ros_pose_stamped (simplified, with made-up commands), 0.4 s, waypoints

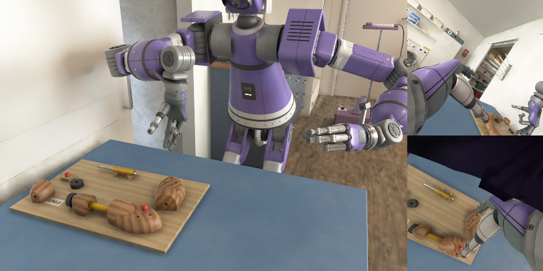R 491 -86 178, 70 -4 -71, -71 -7 -70, 96, tips 15 -12 123, 23 106 124, 6 106 125, -10 40 66. L 411 295 230, 34 -93 -14, -88 -26 -41, 96, tips 15 12 123, 23 -106 124, 6 -106 125, -10 -40 66. Base. Camera 1166 415 559, -80 -43 -41, -47 88 -1
right_pose: {position: {x: 0.4907, y: -0.0860, z: 0.1780}, orientation: {x: -0.670, y: 0.638, z: -0.290, w: 0.245}}
right_gripper: {position: 0.0960}
right_thumb: {thumb_x: 0.0150, thumb_y: -0.0123, thumb_z: 0.1230}
right_index: {index_x: 0.0232, index_y: 0.1056, index_z: 0.1243}
right_middle: {middle_x: 0.0059, middle_y: 0.1063, middle_z: 0.1253}
right_ring: {ring_x: -0.0096, ring_y: 0.0404, ring_z: 0.0658}
left_pose: {position: {x: 0.4110, y: 0.2955, z: 0.2303}, orientation: {x: 0.516, y: -0.553, z: 0.604, w: 0.253}}
left_gripper: {position: 0.0960}
left_thumb: {thumb_x: 0.0150, thumb_y: 0.0123, thumb_z: 0.1230}
left_index: {index_x: 0.0232, index_y: -0.1056, index_z: 0.1243}
left_middle: {middle_x: 0.0059, middle_y: -0.1062, middle_z: 0.1253}
left_ring: {ring_x: -0.0099, ring_y: -0.0404, ring_z: 0.0661}
base: {forward: 0.0000, left: 0.0000, turn_left: 0.000}

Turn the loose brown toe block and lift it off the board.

right_pose: {position: {x: 0.5077, y: -0.0518, z: 0.1551}, orientation: {x: -0.416, y: 0.879, z: -0.114, w: 0.206}}
right_thumb: {thumb_x: 0.0149, thumb_y: -0.0120, thumb_z: 0.1231}
right_index: {index_x: 0.0226, index_y: 0.1057, index_z: 0.1242}
right_middle: {middle_x: 0.0055, middle_y: 0.1063, middle_z: 0.1253}
right_ring: {ring_x: -0.0096, ring_y: 0.0403, ring_z: 0.0664}
left_pose: {position: {x: 0.4112, y: 0.2954, z: 0.2303}, orientation: {x: 0.515, y: -0.553, z: 0.604, w: 0.253}}
left_thumb: {thumb_x: 0.0150, thumb_y: 0.0120, thumb_z: 0.1231}
left_index: {index_x: 0.0226, index_y: -0.1057, index_z: 0.1242}
left_middle: {middle_x: 0.0055, middle_y: -0.1062, middle_z: 0.1253}
left_ring: {ring_x: -0.0096, ring_y: -0.0402, ring_z: 0.0663}
